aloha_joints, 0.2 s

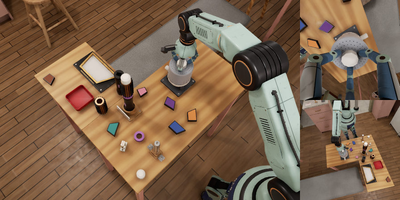R joints 35 43 73 5 59 38, 490 -351 159, 0 0 -100, 24 -97 0, 52, tips 0 -34 146, 29 17 146, -29 17 146. Torso joints 290. Base. Camera 299 296 1084, 21 -40 -89, -87 -50 2
[0.615, 0.746, 1.272, 0.086, 1.027, 0.669, 0.36, 0.000, -0.034, 0.146, 0.029, 0.017, 0.146, -0.029, 0.017, 0.146, 0.290, 0.000, 0.000, 0.000]

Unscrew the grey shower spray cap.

[0.614, 0.744, 1.277, 0.085, 1.022, 1.158, 0.37, 0.000, -0.034, 0.146, 0.030, 0.018, 0.146, -0.030, 0.017, 0.146, 0.290, 0.000, 0.000, 0.000]
